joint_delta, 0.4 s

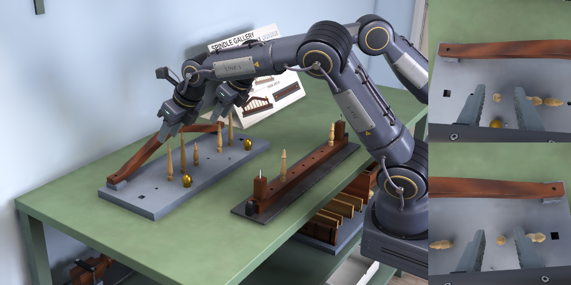R joints -46 63 -16 50 -23 57 45, 627 137 139, 50 0 -87, 0 -100 0, 36. L joints 10 27 0 76 -18 44 -6, 627 357 157, 50 0 -87, 1 -100 0, 36. Torso joints 465. Base. Camera -262 1312 725, 56 -72 -42, -79 -61 -1

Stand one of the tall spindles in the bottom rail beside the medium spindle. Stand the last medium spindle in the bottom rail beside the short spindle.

R503532489554492419534500 L520540489557495399502500 B500500500
